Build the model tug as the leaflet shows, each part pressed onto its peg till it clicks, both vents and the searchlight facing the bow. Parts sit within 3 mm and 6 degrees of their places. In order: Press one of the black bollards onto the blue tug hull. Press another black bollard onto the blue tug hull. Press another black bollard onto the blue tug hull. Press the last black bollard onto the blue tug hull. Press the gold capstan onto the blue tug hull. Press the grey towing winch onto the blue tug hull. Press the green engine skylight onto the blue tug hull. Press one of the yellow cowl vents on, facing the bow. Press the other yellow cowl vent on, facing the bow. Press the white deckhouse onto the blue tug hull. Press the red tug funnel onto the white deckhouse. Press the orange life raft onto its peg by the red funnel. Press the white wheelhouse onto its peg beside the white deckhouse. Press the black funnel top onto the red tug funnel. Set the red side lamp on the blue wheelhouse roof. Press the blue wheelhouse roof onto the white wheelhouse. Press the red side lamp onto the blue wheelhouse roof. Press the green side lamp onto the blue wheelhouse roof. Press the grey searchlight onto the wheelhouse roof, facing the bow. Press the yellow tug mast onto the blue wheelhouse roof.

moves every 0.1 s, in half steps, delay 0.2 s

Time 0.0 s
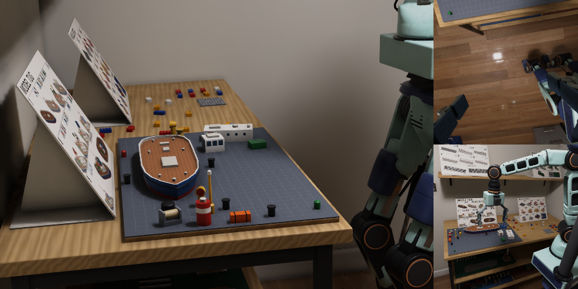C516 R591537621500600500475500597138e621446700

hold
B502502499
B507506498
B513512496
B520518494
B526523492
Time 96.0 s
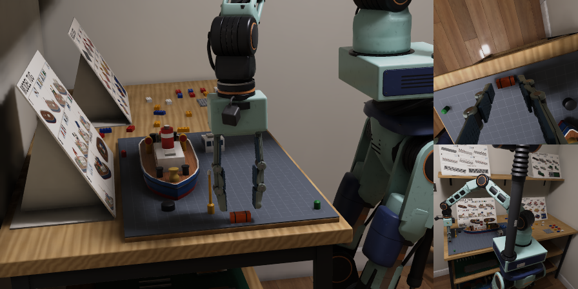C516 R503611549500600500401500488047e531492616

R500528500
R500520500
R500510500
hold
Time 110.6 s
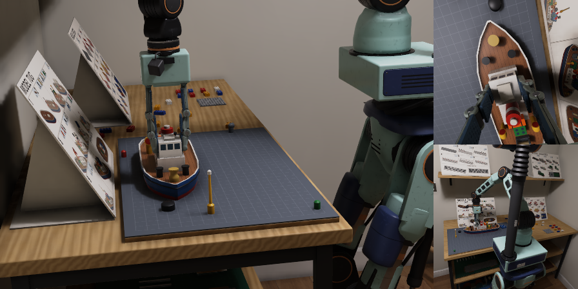C516 R470601606500600500401500487045e521478654

R501508504
R500498500
R500496500
hold
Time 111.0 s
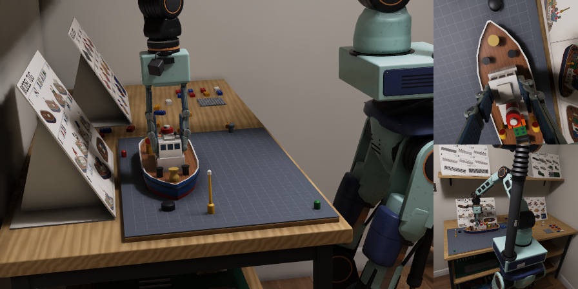C516 R470601606500600500401500487045e521478654

hold
R500498500500500500510
R500500500500500500508
hold
hold
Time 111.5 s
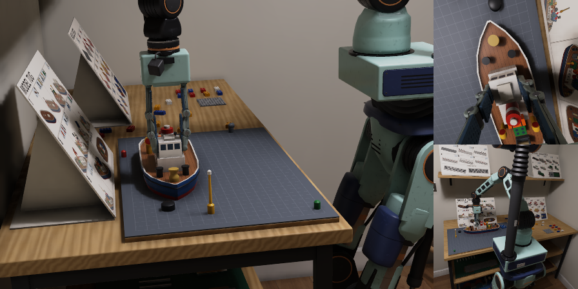C516 R470601606500600500401500487045e522478654

hold
hold
hold
R500478500
R499454496500502500500
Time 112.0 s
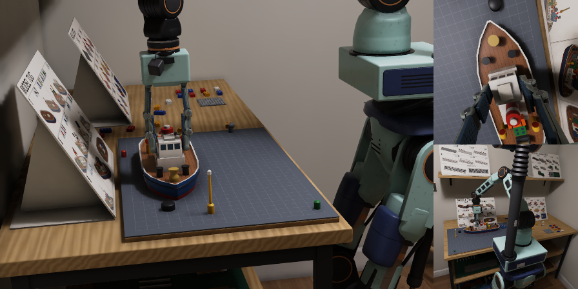C516 R470601606500600500401500487053e521478654

R500436482500510500500
R502442461500520500485
R502480436502530500500
R503524420502540500500
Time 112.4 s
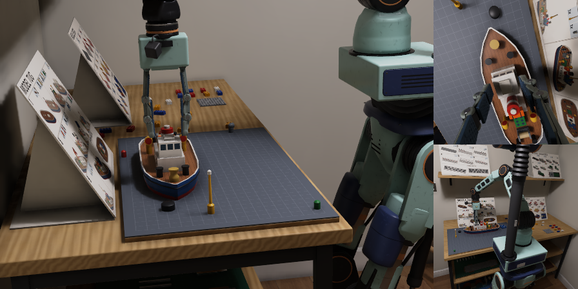C516 R470591604500600500400500492053e524475654

R502550414500544500500
R502554414498544500500
R502554418498542500500
R501556420500540502500
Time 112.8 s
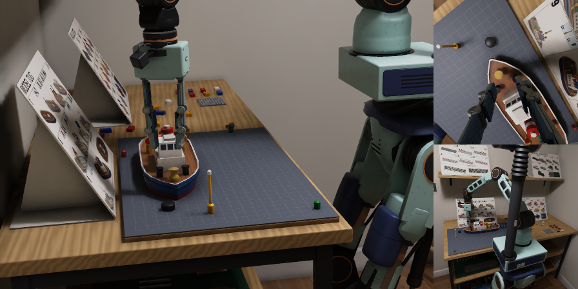C516 R470595586500600501402500521038e524480642

R501554430500534502500
R503548446498528502500
R499536467498518502500
R498526482498510500500
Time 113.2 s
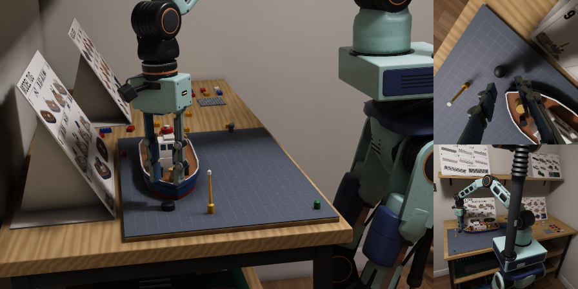C516 R471606572500600501411500545038e522493627

R500516492
hold
hold
hold
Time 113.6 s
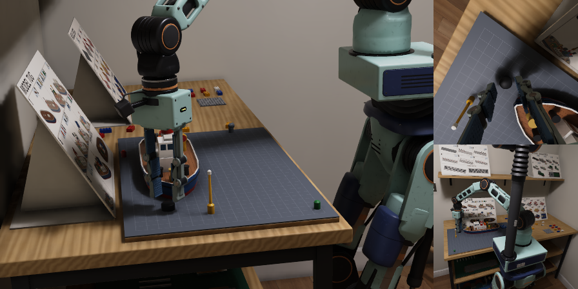C516 R470612567500600500416500554038e522498623

R498506502
R497512503
R497514503
R498514500
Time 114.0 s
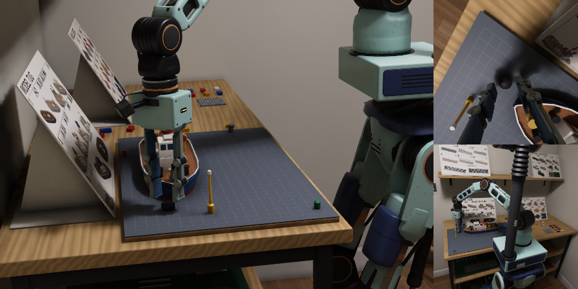C516 R470613567500600500416500554038e521498623

R500516500
R500516500
R500510500
hold
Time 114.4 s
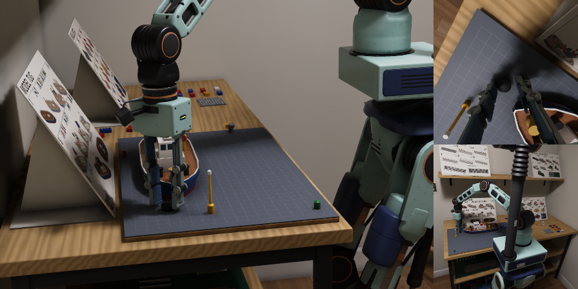C516 R470616567500600500416500554038e521500623

hold
R500500500500500500462
hold
hold
hold
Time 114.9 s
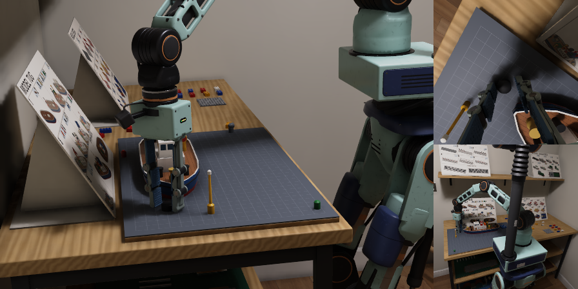C516 R470617567500600500416500554036e520501623

hold
hold
hold
hold
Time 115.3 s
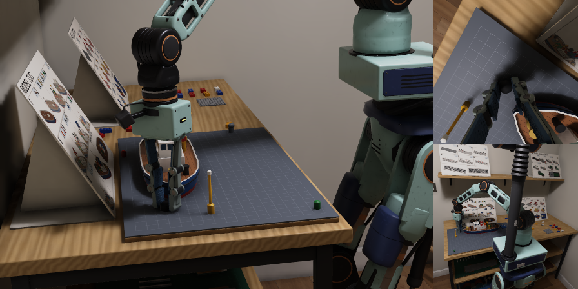C516 R470617567500600500416500554024e520501623

R500478502
R500452502
R501426506500502500500
R501414516500506500500
R499422541500512500500
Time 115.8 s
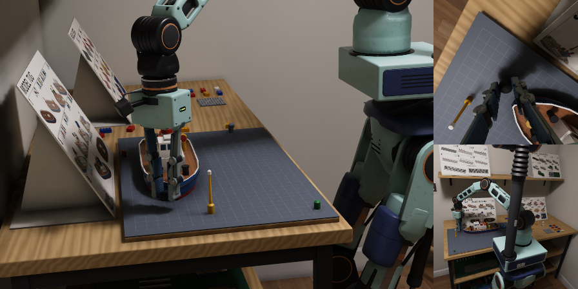C516 R470612567500600500416500554024e521498624

R497438568500520500500
R495458587502526498500
R496468595502526498500
R496476595502528498500
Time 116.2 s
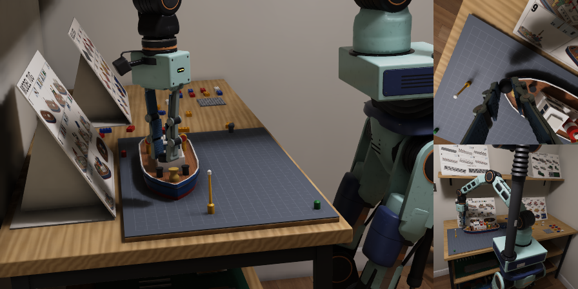C516 R470595578499600499422499563024e525484631

R496476595500528500500e512460557
R496476595500528498500e514464554
R496478595502528498500e517466548
R496486585502526500500
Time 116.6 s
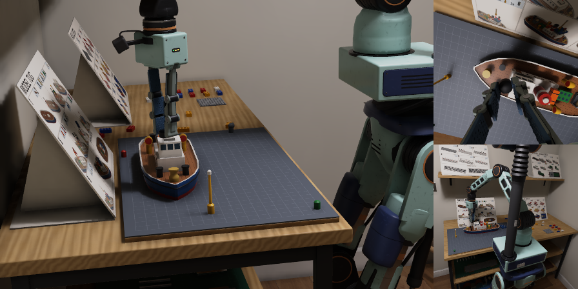C516 R469589599499600499437500578024e529474643

R495496571502520500500
R496506548502514500500
R500514527
R500512510500502500500
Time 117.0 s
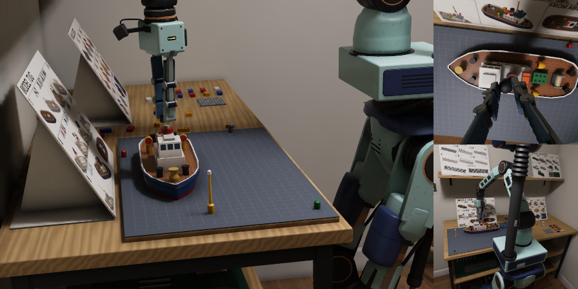C516 R468587616500600500452500587024e532468652

R500506502500502500500
R500500500
hold
hold
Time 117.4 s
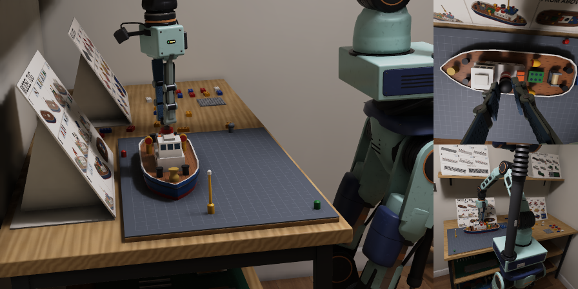C516 R468589619500600500454500589024e531468653

R500504500
R500508500
R500512500
R500512500
hold
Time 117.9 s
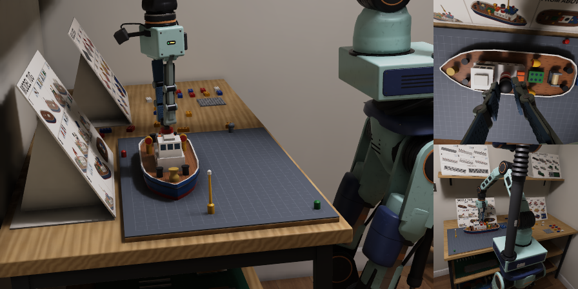C516 R468589619500600500454500589024e531468653

R500506500
hold
hold
R500510500
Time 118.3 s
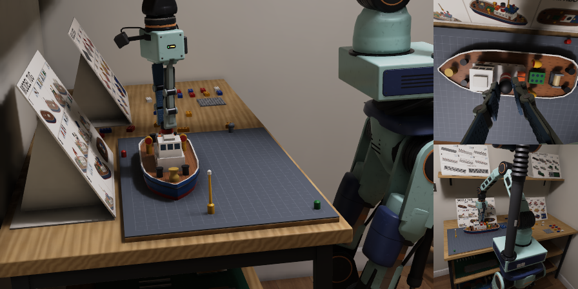C516 R468591618500600500454500589024e530469653

R502520502
R502520502
R502520502
hold
hold
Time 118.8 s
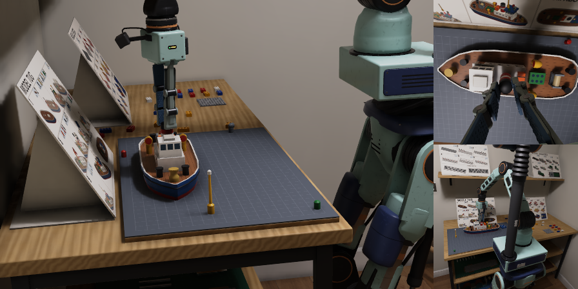C516 R468592619499600500454500589024e530469652

R500508500
R500498500
R500496500
hold
hold
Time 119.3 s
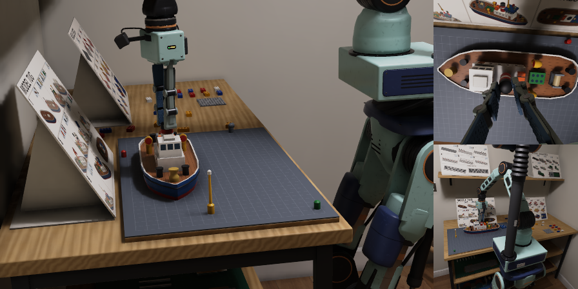C516 R468592619500600500454500589024e530469653

R500498500500500500510
R500500500500500500508
R500500500
hold
hold
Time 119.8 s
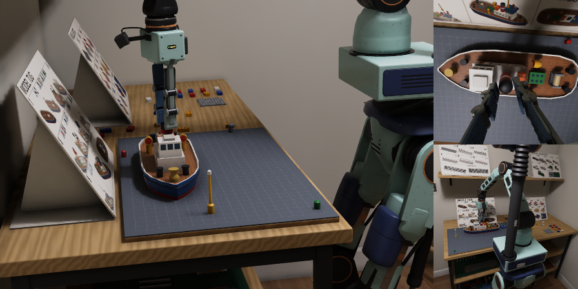C516 R468591619499600500454500589032e530469652

hold
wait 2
R498476502
R493456508500502500500
R472466533500510500500
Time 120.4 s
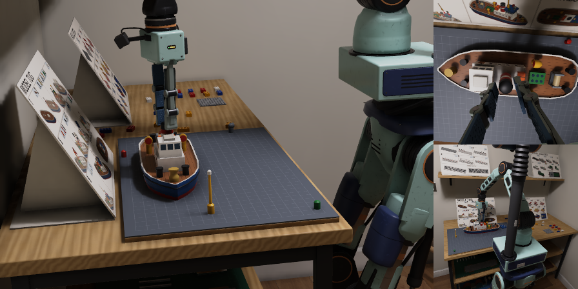C516 R468591619500600500454500589032e530469652

R452494560500516498491
R440522573500520498500
R442540572500520500500
R442548570500520502500
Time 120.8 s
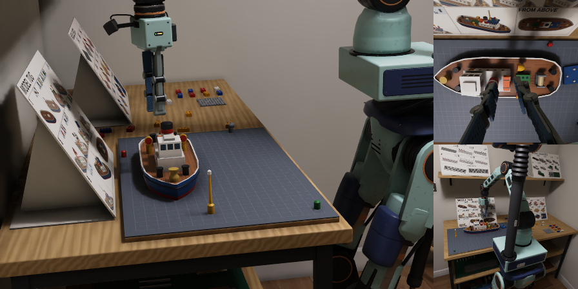C516 R461586628500600500462500592028e530468656

R440550573500520502500
R444552570500520500500
R449556565500518500500
R458558550500516502500
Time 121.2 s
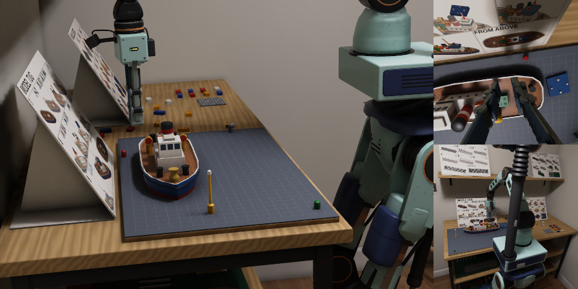C516 R450595641500600500474500597023e521477661

R469554535500510502500
R482544522500506502500
R492532510
R496516501
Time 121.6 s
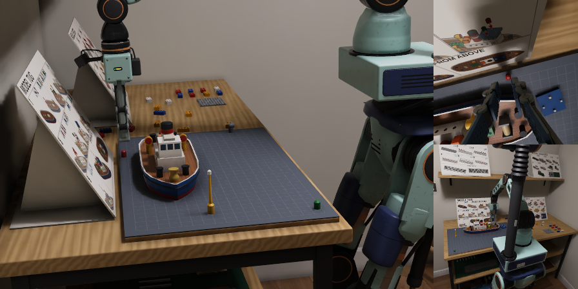C516 R440608653501600500486500599023e513489665

hold
R500500500
hold
hold
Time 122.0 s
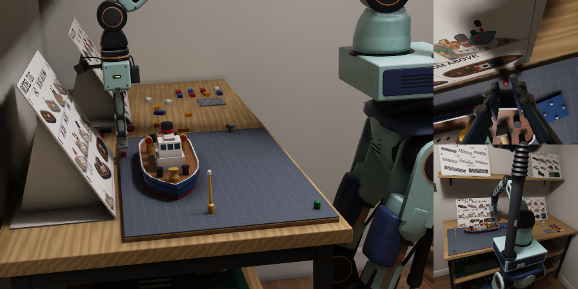C516 R440612654500600500487500599023e511492665

hold
R500512500
R500522500
R500524500
R500518500
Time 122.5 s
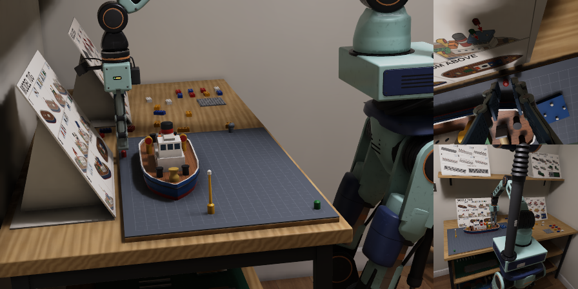C516 R440613654500600500487500599023e511493665

R500510500
R500504500
hold
R502500500500500500477
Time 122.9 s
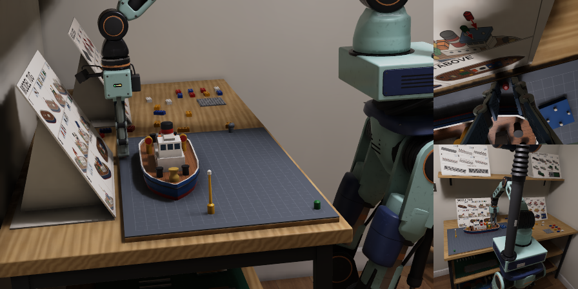C516 R440616654500600500487500599023e510495665

hold
hold
hold
hold
hold
